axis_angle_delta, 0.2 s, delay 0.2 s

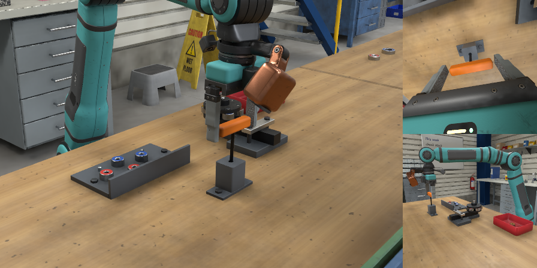R 793 -176 123, -1 -3 -100, -5 100 -3, 100. Camera 1378 -882 483, -63 68 -38, 73 69 1

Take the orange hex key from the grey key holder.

position: 0.0 0.0 -1.2; rotation: -0.28 -0.94 0.19 0.1
